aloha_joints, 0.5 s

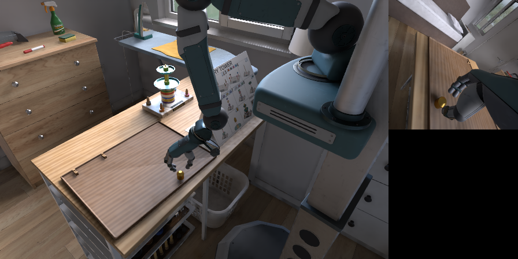R joints -42 69 127 -53 -10, 338 259 885, 8 -7 -99, 65 76 0, 32, tips 15 23 124, 23 70 125, 7 70 125. Torso joints 876. Base. Camera -139 668 1534, 56 -56 -61, -71 -71 0
[-0.726, 1.210, 2.215, -0.932, -0.170, 0.33, 0.015, 0.023, 0.124, 0.023, 0.070, 0.125, 0.007, 0.070, 0.125, 0.876, 0.000, 0.000, 0.000]

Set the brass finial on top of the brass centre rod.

[-0.728, 1.305, 2.133, -0.946, -0.167, 0.34, 0.015, 0.023, 0.124, 0.023, 0.070, 0.125, 0.007, 0.070, 0.125, 0.876, 0.000, 0.000, 0.000]
